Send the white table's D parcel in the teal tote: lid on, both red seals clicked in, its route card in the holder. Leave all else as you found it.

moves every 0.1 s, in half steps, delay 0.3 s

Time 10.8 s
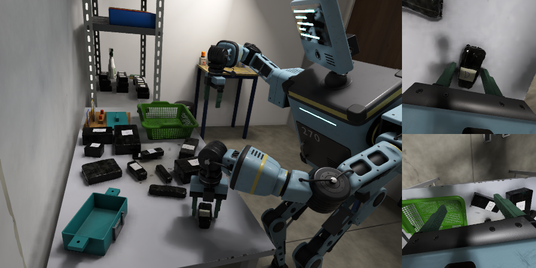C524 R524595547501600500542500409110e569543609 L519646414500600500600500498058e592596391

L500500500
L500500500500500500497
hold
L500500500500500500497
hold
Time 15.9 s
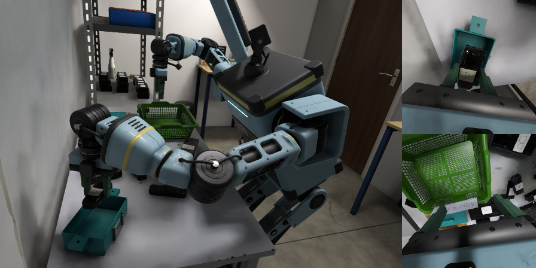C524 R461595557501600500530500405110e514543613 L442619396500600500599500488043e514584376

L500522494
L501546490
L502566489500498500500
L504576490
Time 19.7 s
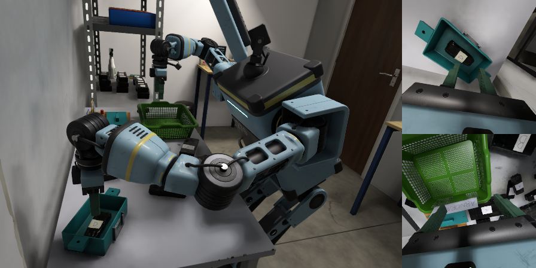C524 R461595557501600500530500405110e514543613 L444621386500600500531500405042e518582369

L502500491500534500500
L502500491500534500500
L501500493500534500500
L501500493500534500500
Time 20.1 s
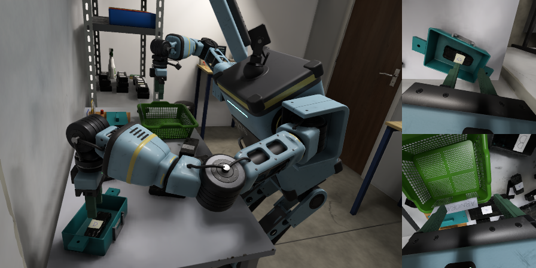C524 R461595557501600500530500405110e514543613 L445621384500600500505500400042e519582368

L502500494500532500500
L502500494500524500500
L501500496500516500500
hold
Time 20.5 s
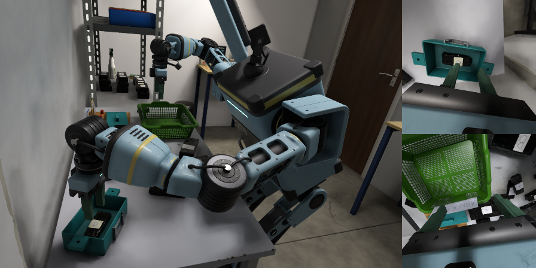C524 R461595557501600500530500405110e514543613 L445621382500600500478500402042e519582367

hold
hold
B500498495
B502494486
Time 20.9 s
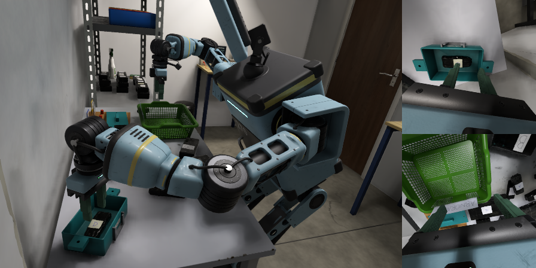C524 R461595557501600500530500405110e514543613 L445621382500600500468500405042e520581367

B504490475
B505486465
B506482456
B508479448
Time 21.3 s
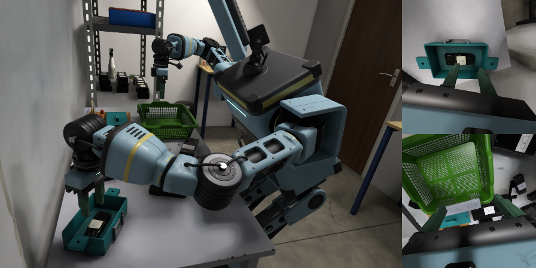C524 R462595561500600500527500404110e516543615 L442621387500600500466500406042e517581369

B509476441
B509474435
B509472430
B510470426
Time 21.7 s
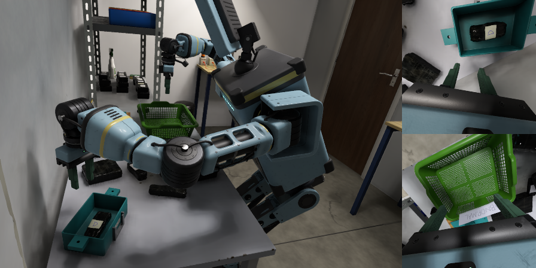C524 R469595585500600500513500401110e528543629 L423621415500600500453500412042e497581385

B510468423
B510468421
B510468421
B510469423
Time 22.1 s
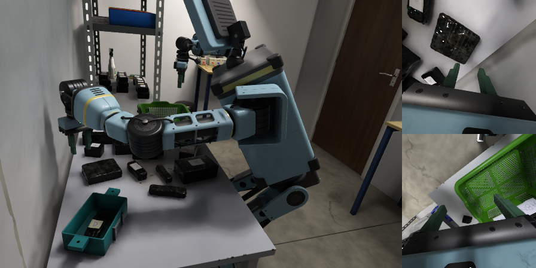C524 R486595619500600500491500400110e553543649 L404621463500600500435500424042e471581417

B510470426
B509472430
B509474435
B508476442
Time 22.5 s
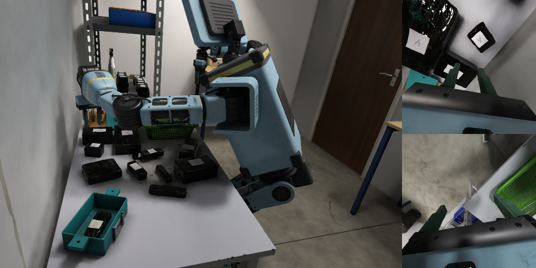C524 R513596651500600499467500405110e585543664 L396622520500600500418500442042e449581458

B507479449
B506483457
B505487466
B504491476
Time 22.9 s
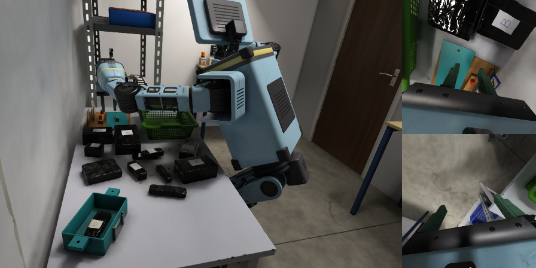C524 R540596672500600499450500414110e614543670 L400622565500600500409500459042e440581496

B502495486
hold
hold
hold
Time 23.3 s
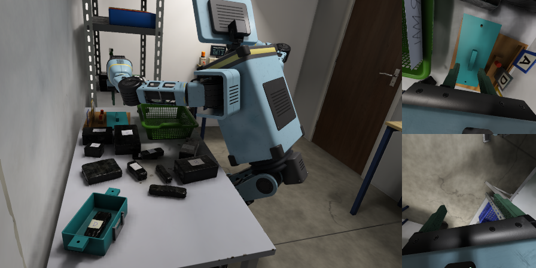C524 R554596679500600499442500419110e630543671 L405621587500600500405500468042e438581517

hold
hold
L496518499
L490536496
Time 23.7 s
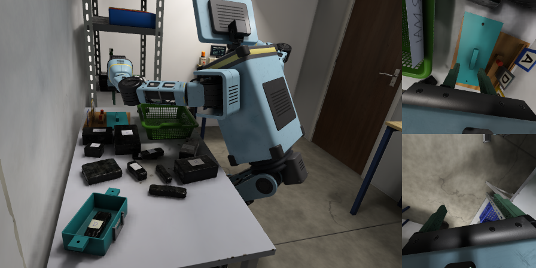C524 R555595679500600500442500419110e631543671 L405622587500600500405500468042e438581519

L485550495
L485556495
L490556496500502500500
L494550498
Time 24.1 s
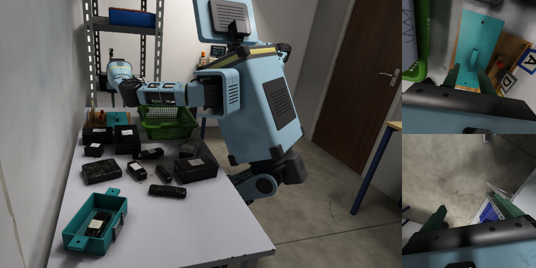C524 R555595679500600500441500419110e631543671 L403628586500600500405500468042e438584519

L497540500
L500530500
L500516500
hold
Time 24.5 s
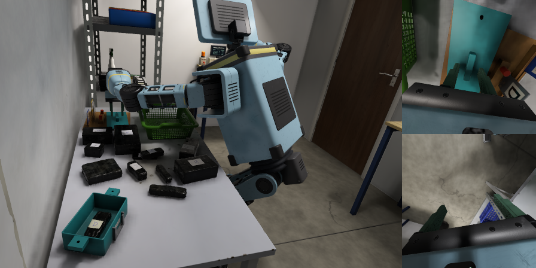C524 R555595679500600500441500419110e631543671 L401638586500600500405500469042e439588519

hold
L500498500500500500460
L500500500500500500460
L500500500500500500460
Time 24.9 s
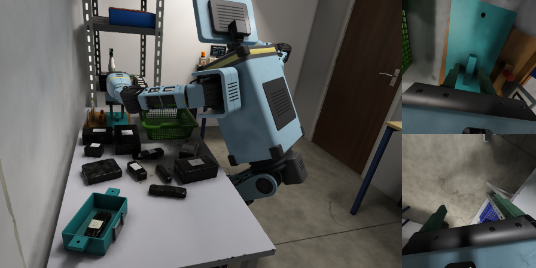C524 R555595679500600500441500419110e631543671 L401641586500600500405500469042e440590519

hold
hold
hold
hold
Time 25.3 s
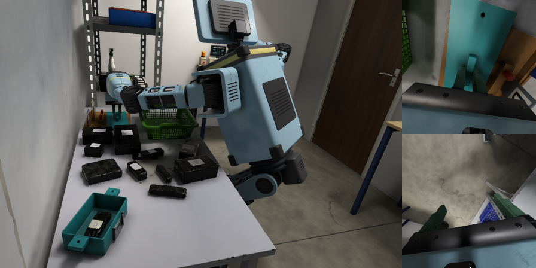C524 R555595679500600500441500419110e631543671 L401641586500600500405500469015e440590519

hold
L500476500
L500450500
L500426497
L504418490e489460488
L511420469500502500500e485464468
L516434445500504500500e486478440
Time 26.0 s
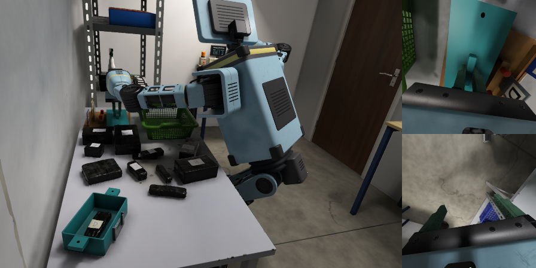C524 R555595679500600500441500419110e631543671 L401636586500600500405500469015e439588519

L521458423500504500500e488492416
L527480407498506499500e493488396
L531496400498506499500e499490391
L530500399498506499500e508496393
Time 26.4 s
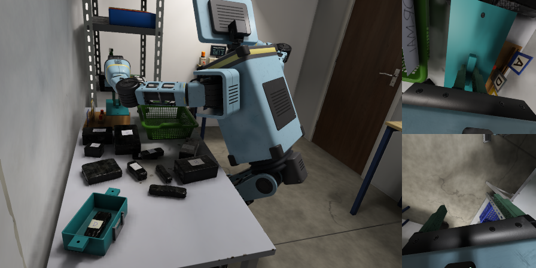C524 R555595679500600499441500419110e631543671 L404619579500600500405500470015e436581511

L530502399500506497500
L532502398500506497500
L532502398500506500500
L530502399500506500500
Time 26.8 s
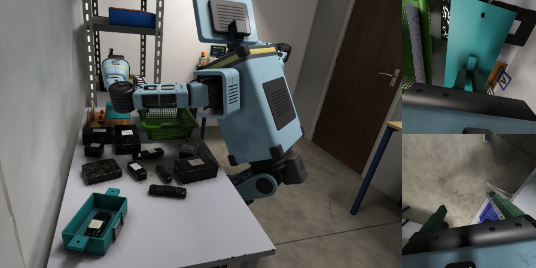C524 R555595679500600499441500419110e631543671 L410617558499600500403499474015e436580488

L530502399498508499500
L531500400498508499500
L531500400498506499500
L531500400501506498500
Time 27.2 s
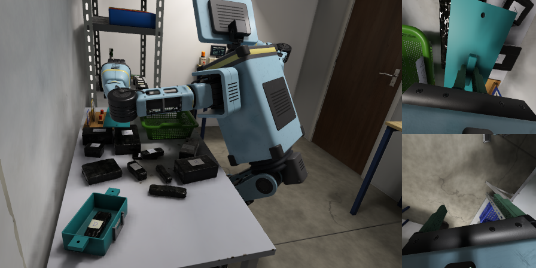C524 R555595679500600499441500419110e631543671 L417617536499600500402499479015e443579465

L531500400500506500500
L531500400500506500500
L530500401498506499500
L528500400498506499500
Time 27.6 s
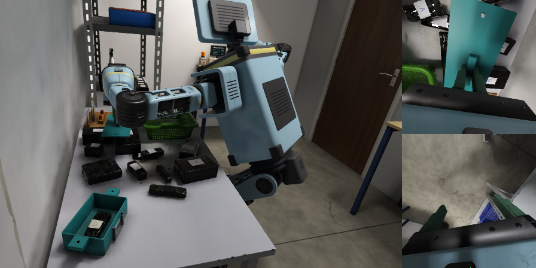C524 R555595679500600499441500419110e631543671 L424618514500600500401500484015e456573444

L531500400500506500500e596456448
L531500400500506500500e596464456
L530500401500506500500
L528500400500506500500
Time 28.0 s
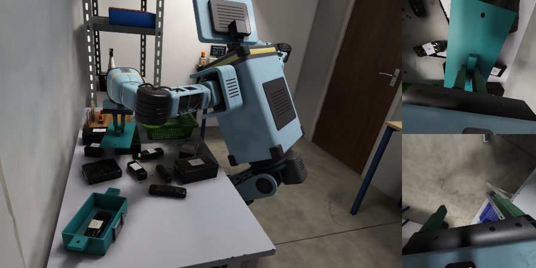C524 R555595679500600499441500419110e631543671 L431618491500600500401500489015e475562429

L530500399500506500500
L531500400498506499500
L530500401498506499500e579486492
L528498400500506500500e576508492
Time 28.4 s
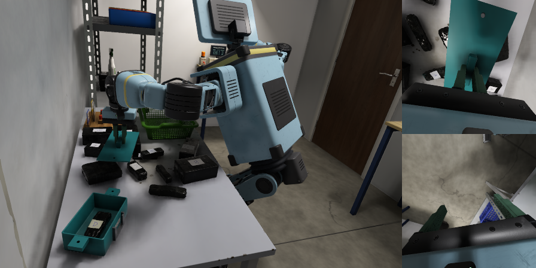C524 R555595679500600499441500419110e631543671 L438618469500600500400500494015e497554420

L530498399500506500500e571512495
L531500400498506499500e562506498
L530502401498506499500
L530500401500506500500
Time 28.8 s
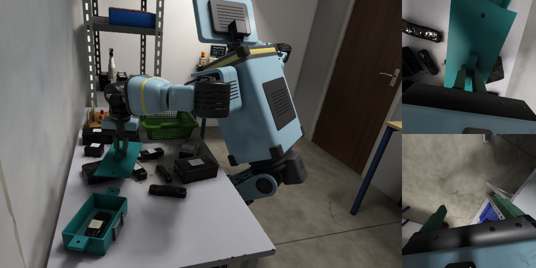C524 R555596679500600499441500419110e631543671 L445618447500600500400500498015e515552418

L530500401499506502500
L530500399499506502500
L530500399498506499500e523512501
L530498401498506499500
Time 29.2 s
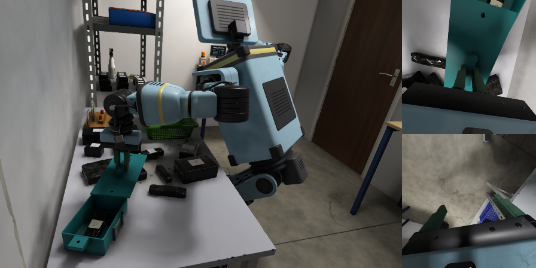C524 R555595679500600500441500419110e631543671 L452619425500600501400500503015e528553419

L529500406500506500500
L526500412499506502500
L521500430497506500500
L514500454
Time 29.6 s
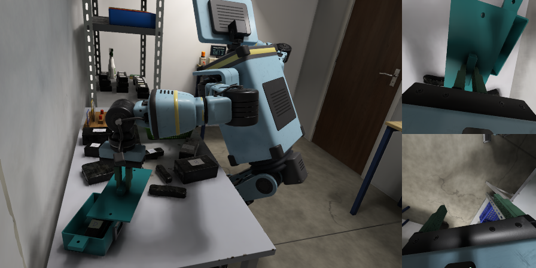C524 R555595679500600499441500419110e631543671 L459619403500600500400500507015e533555419

L505498476
L501498493500500500500
hold
hold
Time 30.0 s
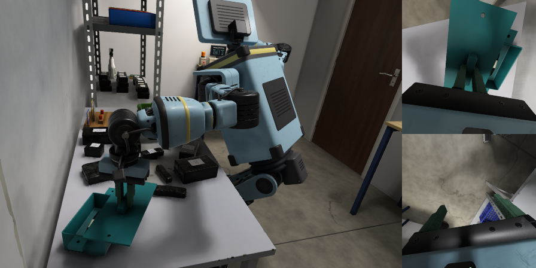C524 R555595679500600500441500419110e631543671 L464619387500600500401500511015e533556419

L479504509
L459508517
L441512526
L430514529
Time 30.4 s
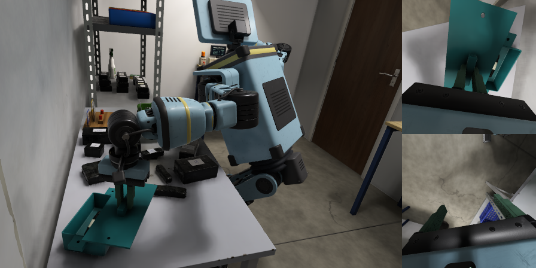C524 R555595679500600500441500419110e631543671 L463619386500600500401500511015e533556419

L430516529
L439518524500498500500
L463524515
L485530505
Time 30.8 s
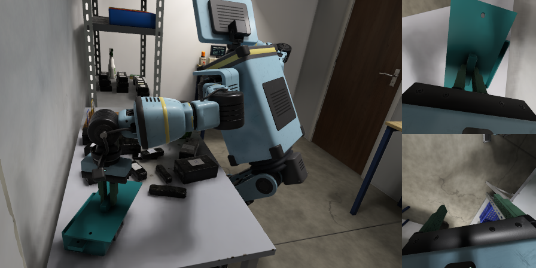C524 R555595679500600500441500419110e631543671 L450622392500600500401500511015e523557417

L497528500
L500522500e497516497
L500520500
L499518502
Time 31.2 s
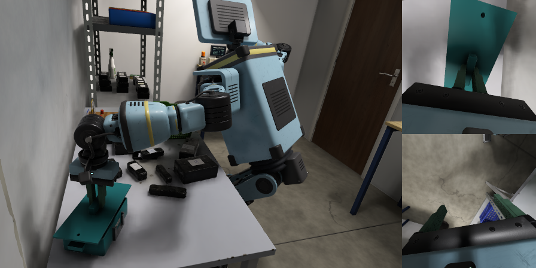C524 R555595679500600500441500419110e631543671 L443628394500600500401500510015e515559417

hold
L502506501
hold
hold
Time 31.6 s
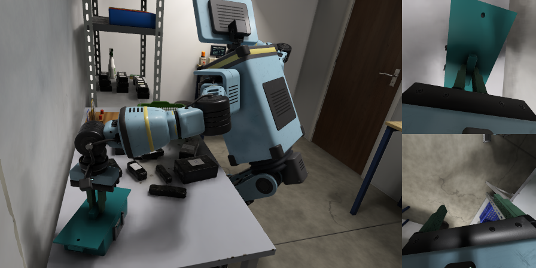C524 R555595679500600500441500419110e631543671 L442631394500600500401500510015e515561417

L502508501500500500525
hold
hold
hold
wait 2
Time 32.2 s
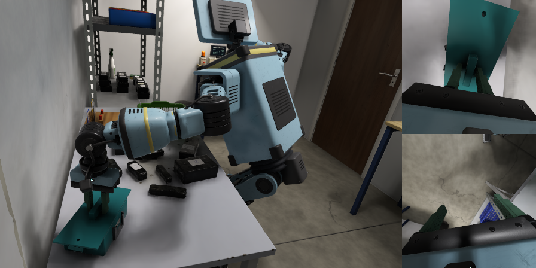C524 R555595679500600499441500419110e631543671 L442632395500600500401500511039e515562417

L500486500
L500464500
L497448513500498500500
L488444535500496500500
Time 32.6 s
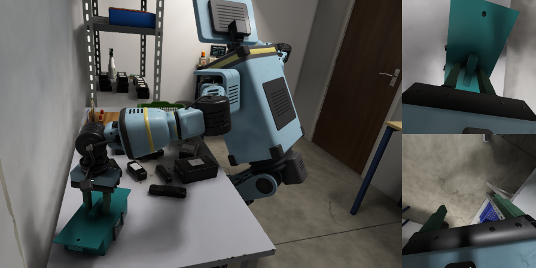C524 R555595679500600500441500419110e631543671 L443632395500600500401500510040e515562417

L480458560500494500500
L475482581500492500500
L468498594500490500500
L467502599501490498500e469500502
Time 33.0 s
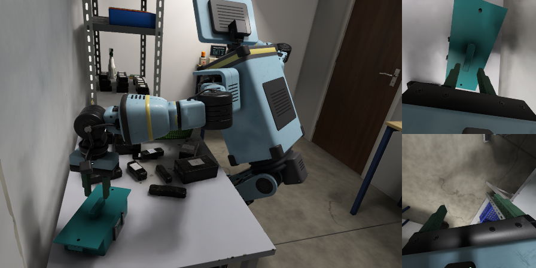C524 R555595679500600500441500419110e631543671 L441621400500600500400500508040e516558417

L469502597501490498500e466506502
L469502597500488500500e462504504
L469502597500488500500e455504506
L469504597500490500500e451506508
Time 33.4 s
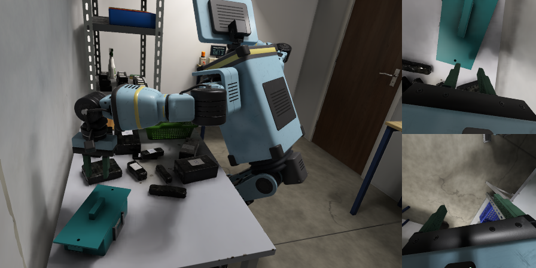C524 R555595679500600500441500419110e631543671 L434620420500600500400500501040e511556418

L469502597502490501500e445510511
L469502597502490501500
L469502597500490500500
L469502597500490500500
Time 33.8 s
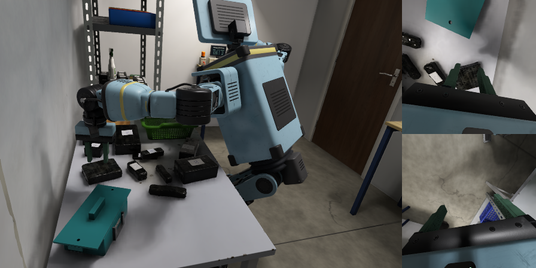C524 R555595679500600500441500419110e631543671 L427620442500600499400500493040e501557419

L469502597501490498500
L470502596501488498500
L469502597502488501500
L469502597502490501500
